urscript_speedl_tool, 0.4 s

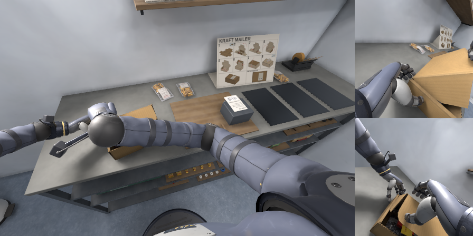R -259 397 301, -19 94 29, -54 -34 77, 58, tips 15 10 124, 21 83 125, 4 83 125, -13 84 122, -28 85 109. L -333 527 371, 81 57 -11, -14 0 -99, 63, tips 15 -8 125, 21 -86 125, 4 -85 125, -12 -86 122, -28 -88 109. Base. Head -16 50. Camera 1421, 0 77 64, 100 0 0

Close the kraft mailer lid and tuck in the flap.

speedl(in_tool([-0.003, -0.022, 0.127, 0.35, 0.00, 0.01]), a=5) # right
rq_move(101) # right
set_thumb([0.000, 0.000, 0.000]) # right
set_index([0.000, 0.000, 0.000]) # right
set_middle([0.000, 0.000, 0.000]) # right
set_ring([0.000, 0.000, 0.000]) # right
set_little([0.000, 0.000, 0.000]) # right
speedl(in_tool([0.000, 0.000, 0.000, 0.00, 0.00, 0.00]), a=5) # left
rq_move(89) # left
set_thumb([0.000, 0.000, 0.000]) # left
set_index([0.000, 0.000, 0.000]) # left
set_middle([0.000, 0.000, 0.000]) # left
set_ring([0.000, 0.000, 0.000]) # left
set_little([0.000, 0.000, 0.000]) # left
set_base([0.000, 0.000, 0.000])
set_head([0.00, 0.00])
